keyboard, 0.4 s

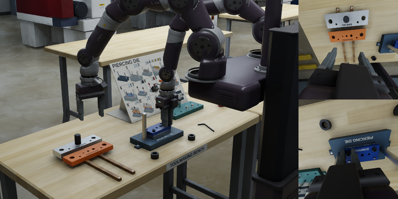R 74 665 1603, 1 100 0, -69 0 -73, 20. L -219 550 1406, -1 100 0, 87 1 50, 70. Base. Camera 736, 0 33 94, 100 0 0

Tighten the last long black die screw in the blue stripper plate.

R> q13 x20
